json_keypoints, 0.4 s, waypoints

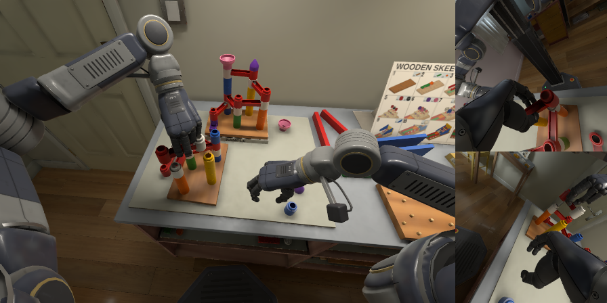R 312 -122 938, 1 1 -100, 25 97 1, 41, tips 15 19 124, 24 75 125, 7 75 125, -10 40 66, -22 40 59. L 413 96 1039, 0 0 -100, 93 36 0, 15, tips 15 -32 123, 24 -62 125, 6 -62 124, -10 -43 56, -22 -42 51. Base. Camera 109 -5 1397, 62 -3 -78, -5 -100 0
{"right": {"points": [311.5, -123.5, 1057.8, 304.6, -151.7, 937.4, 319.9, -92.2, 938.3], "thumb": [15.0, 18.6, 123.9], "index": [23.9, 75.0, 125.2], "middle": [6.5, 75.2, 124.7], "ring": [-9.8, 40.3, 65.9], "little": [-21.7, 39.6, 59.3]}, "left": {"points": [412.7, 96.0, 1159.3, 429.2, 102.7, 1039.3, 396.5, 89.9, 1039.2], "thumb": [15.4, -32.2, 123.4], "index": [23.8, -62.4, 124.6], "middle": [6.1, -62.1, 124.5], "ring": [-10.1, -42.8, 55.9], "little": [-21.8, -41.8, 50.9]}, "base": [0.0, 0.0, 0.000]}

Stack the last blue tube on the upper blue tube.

{"right": {"points": [313.1, -196.2, 1026.8, 305.8, -226.1, 906.8, 321.3, -166.6, 906.8], "thumb": [15.0, 18.5, 123.9], "index": [23.9, 74.8, 125.2], "middle": [6.5, 75.3, 124.6], "ring": [-9.9, 40.4, 65.2], "little": [-21.5, 39.6, 58.6]}, "left": {"points": [406.9, 76.2, 1157.3, 416.7, 80.3, 1037.3, 397.2, 73.9, 1037.3], "thumb": [17.5, -54.7, 115.1], "index": [22.2, -51.8, 120.9], "middle": [5.6, -51.4, 119.6], "ring": [-10.6, -42.3, 56.4], "little": [-21.4, -41.8, 50.9]}}
